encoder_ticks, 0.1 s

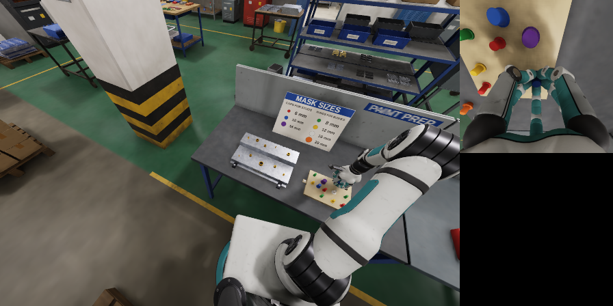R joints 34 49 94 0 37 30, 536 -314 48, 1 0 -100, 44 -90 0, 13, tips 0 -13 146, 13 -4 146, 8 12 147, -9 12 146, -13 -4 147. Torso joints 789. Base. Camera 15 202 866, 57 14 -81, 24 -97 0
2430,2604,3116,2051,2467,2388,13,0,-13,146,13,-4,146,8,12,147,-9,12,146,-13,-4,147,789,0,0,2048

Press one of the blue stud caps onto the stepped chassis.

2424,2532,3172,2054,2443,2392,0,0,-7,143,7,-3,142,3,3,142,-4,5,142,-3,-1,142,789,0,0,2048
